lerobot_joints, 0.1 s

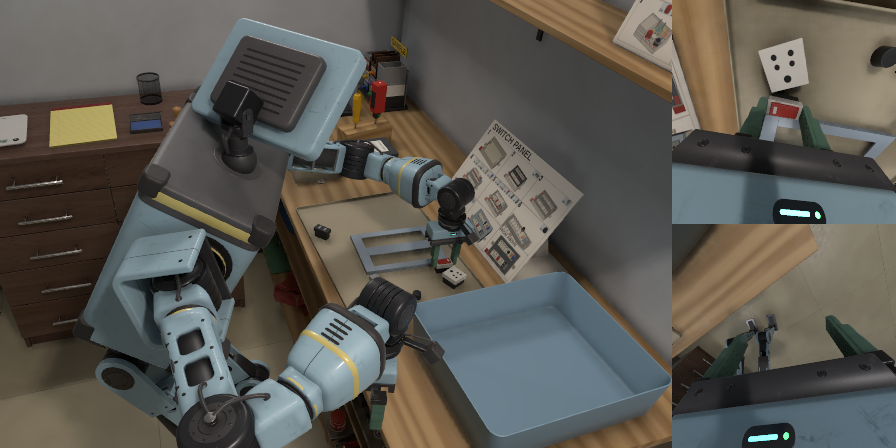R joints 132 72 -92 124 -80 97 -127, 401 -335 193, 0 0 -100, 0 -100 0, 110. L joints 96 33 -68 77 70 -95 -34, 598 231 38, 0 0 -100, -96 -27 0, 44. Torso joints 396. Base. Camera 332 -991 1027, -2 81 -59, 100 5 4
{"right_j1.pos": 131.9, "right_j2.pos": 72.0, "right_j3.pos": -91.9, "right_j4.pos": 124.1, "right_j5.pos": -79.5, "right_j6.pos": 97.1, "right_j7.pos": -127.2, "right_grip.pos": 100, "left_j1.pos": 96.3, "left_j2.pos": 32.6, "left_j3.pos": -68.4, "left_j4.pos": 77.1, "left_j5.pos": 70.2, "left_j6.pos": -95.0, "left_j7.pos": -34.0, "left_grip.pos": 40, "t1.pos": 395.5, "forward.pos": 0.0, "left.pos": 0.0, "turn_left.pos": 0.0}

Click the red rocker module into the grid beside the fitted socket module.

{"right_j1.pos": 131.9, "right_j2.pos": 72.0, "right_j3.pos": -91.9, "right_j4.pos": 124.1, "right_j5.pos": -79.5, "right_j6.pos": 97.1, "right_j7.pos": -127.2, "right_grip.pos": 100, "left_j1.pos": 96.8, "left_j2.pos": 32.7, "left_j3.pos": -68.1, "left_j4.pos": 77.4, "left_j5.pos": 70.5, "left_j6.pos": -95.6, "left_j7.pos": -33.8, "left_grip.pos": 31, "t1.pos": 395.5, "forward.pos": -0.1, "left.pos": 0.0, "turn_left.pos": 0.0}
